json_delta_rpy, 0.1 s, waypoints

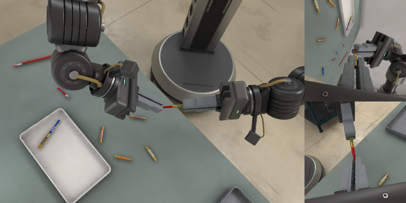R 648 -322 130, 7 84 -54, 99 2 16, 3. L 644 -249 140, 6 -97 -25, 0 -25 97, 5. Camera 875 -381 636, -42 9 -90, -4 99 11

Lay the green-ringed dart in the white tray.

{"right": {"position": {"x": -0.3, "y": 0.3, "z": -0.5}, "rotation": {"roll": -0.2, "pitch": 3.6, "yaw": 0.8}, "grip": 0.00}, "left": {"position": {"x": 0.1, "y": -0.4, "z": 0.4}, "rotation": {"roll": 2.1, "pitch": -18.6, "yaw": -5.4}, "grip": 0.00}}
